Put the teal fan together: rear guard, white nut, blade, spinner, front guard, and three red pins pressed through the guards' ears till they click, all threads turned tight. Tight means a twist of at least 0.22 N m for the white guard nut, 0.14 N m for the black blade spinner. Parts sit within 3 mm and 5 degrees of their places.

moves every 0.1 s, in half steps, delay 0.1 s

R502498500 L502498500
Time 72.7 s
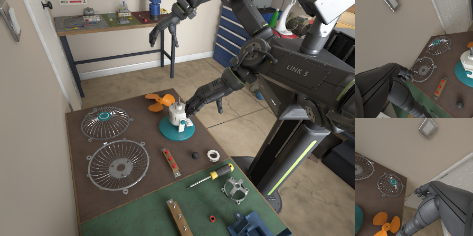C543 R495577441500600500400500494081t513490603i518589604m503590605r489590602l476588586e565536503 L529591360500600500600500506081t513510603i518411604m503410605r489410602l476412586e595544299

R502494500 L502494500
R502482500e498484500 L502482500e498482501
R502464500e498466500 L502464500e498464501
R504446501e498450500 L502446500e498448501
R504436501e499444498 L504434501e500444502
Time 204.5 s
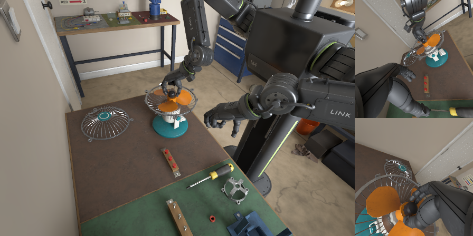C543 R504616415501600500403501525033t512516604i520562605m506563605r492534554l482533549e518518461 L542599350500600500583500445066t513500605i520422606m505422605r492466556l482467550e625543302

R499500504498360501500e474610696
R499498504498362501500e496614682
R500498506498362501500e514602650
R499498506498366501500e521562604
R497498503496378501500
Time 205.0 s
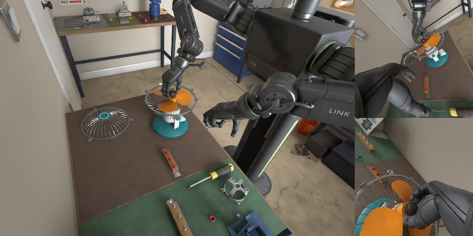C543 R505616415501600502429503430034t512516604i520562605m506563605r492534555l482533550e513538498 L541599350500600500583500445066t513500605i520422606m505422605r492466556l482467550e625543302

R496496501494394500500e509508521
R494496499496402499500e498530510
R496496499496400499500
R500498500496390499500
R502498500496378499500
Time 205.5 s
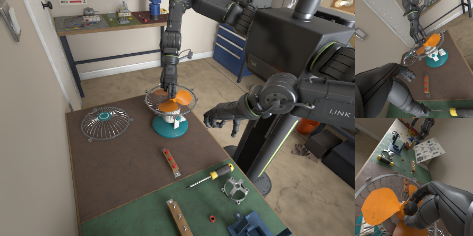C543 R504616415500600502503502400034t512516604i520562605m506563605r492534555l482533550e514545505 L541599350500600500583500445066t513500605i520422606m505422605r492466556l482467550e624543302

R504498499497370497500e465542432
R505496497499362498500
R505496497498364500500t500502500i500498500m500498500e466516397
R502498499498398500500t500505500i500495500m500495500
R502498500500442500500i500495500m500495500
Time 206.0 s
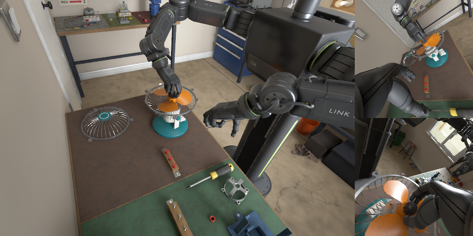C543 R504616415500600500583500444033t512517604i520562605m506562605r492534555l482533550e508554492 L541599350500600500583499445066t513500605i520422606m505422605r492466556l482467550e625543302

R501498502500476500500t500504500i500495500m500495500
Rt500499500i500498500m500498500
Rt501504499m500499499
Rt501508498i499497499m500497498r500500498l500500498
R502500500t501511497i499495498m500496498l501500498
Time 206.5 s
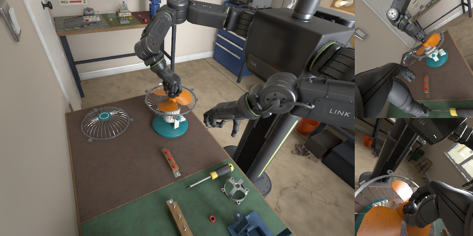C543 R504616415500600500595500468023t513521604i520556605m506556605r492534554l482533549e507554487 L541599350500600500583500445066t513500605i520422606m505422605r492466556l482467550e625543302

Rt501510498r500500497
Rt501510498i500495499m499495499l501500498
Rr500500498
R504498499r499500498l500500498
Ri499495499m500496499r499500498l500500498
hold
Rt500511498r500501498l500500498
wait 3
R504500501500546500500m500497499r500501499l500501499
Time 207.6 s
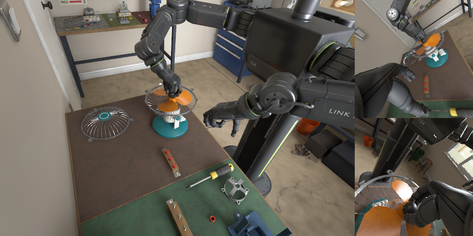C543 R504616415500600500595500468021t512521604i520555605m505555605r492534549l482533544e506554486 L541599350500600500583500445066t513500605i520422606m505422605r492466556l482467550e625543302

R504500501500592500500e519490571
R504500501500628500500
R502500500500636500500
R502500500498632500500e534460570
R502500500498624500500
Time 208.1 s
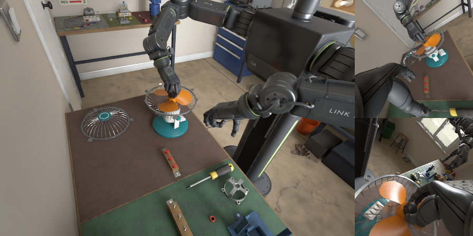C543 R504616415499600501558501419021t511521604i520555605m505555605r492535548l482534543e511552499 L541599351500600500583500445066t513500605i520422606m505422605r492466556l482467550e625543302

R502500500498614500500e522448526
R504500499498606500500e513482522
R504500499498602500500t503511497r500501499l500501500e504524517
R504500501498610500500
R500498500498624501500
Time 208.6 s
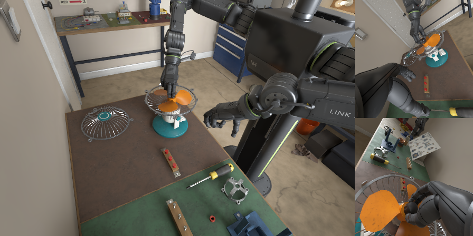C543 R505616415500600502478502402020t510522604i520554605m505556605r492536547l482534543e515545507 L541599350500600500583500445066t513500605i520422606m505422605r492466556l482467550e624543302

R500498500498636501500t505509498m500494498
R500498498498642501500e461492400
R500498498500644502500e463448361
R502500499501642502500e480392322
R502498500503642503500e509368305
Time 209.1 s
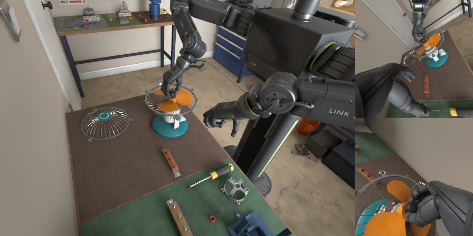C543 R505616415502600499407502462020t512523604i520555605m505557605r492536547l482535543e509547494 L541599350500600500583499445066t513500605i520422606m505422605r492466556l482467550e625543302

R501498502505644503500e533378310
R501498504505644503500e543412334
R503498503504642501500t501507498e548440357
R503498503502610500500t500503499i500498499m500497499e540464399
R504496501502564500500t499500500i499500500m500501500
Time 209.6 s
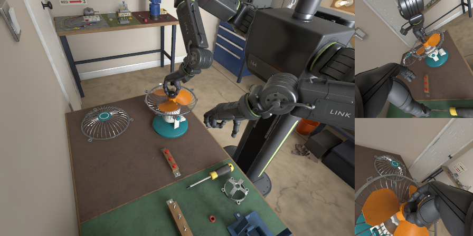C543 R504616415500600499421501561020t514523604i520555605m505557605r492536547l482535543e514525458 L541599350500600500583500445066t513500605i520422606m505422605r492466556l482467550e625543302

Rt499499500i500501500m500502500
Rt499498500i500502500m500502500
Rt500498500i500502500m500502500
Rt500496500i500503500m500503500
Ri499503500
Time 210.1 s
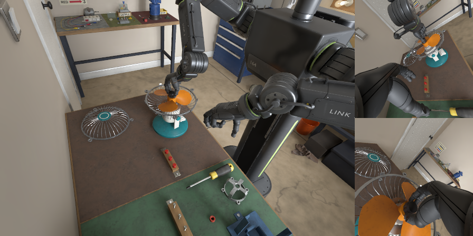C543 R505616414500600500441500580025t513521604i520559605m505560605r492536547l482535543e518522451 L541599350500600500583500445066t513500605i520422606m505422605r492466556l482467550e625543302

Rm500501500
Rt500498500i500502500r500500501l500500501
Rr500499504l500499503
R501500502500468500500t500498500m500501500r500497504
R500500502500424500500r500498505l501499504
